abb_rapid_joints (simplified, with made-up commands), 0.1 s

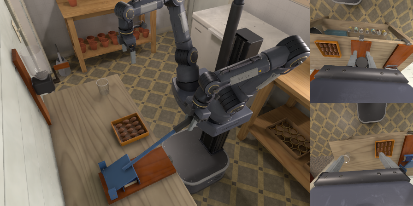R joints -19 11 -2 82 -19 93 18, 420 -201 336, 0 0 -100, 0 100 0, 110. L joints -1 -14 5 124 -24 57 14, 337 250 229, 28 0 -96, 0 100 0, 26. Torso joints 534. Camera 728 701 972, -31 -62 -72, -89 45 1
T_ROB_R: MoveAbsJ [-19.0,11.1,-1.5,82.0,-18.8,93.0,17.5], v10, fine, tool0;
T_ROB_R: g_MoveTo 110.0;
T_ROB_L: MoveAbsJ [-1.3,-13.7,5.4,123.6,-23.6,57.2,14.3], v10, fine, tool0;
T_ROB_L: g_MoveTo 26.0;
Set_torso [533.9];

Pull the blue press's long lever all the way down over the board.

T_ROB_L: MoveAbsJ [0.1,-11.4,4.2,129.8,-24.9,53.8,15.5], v400, fine, tool0;
T_ROB_L: g_MoveTo 0.0;
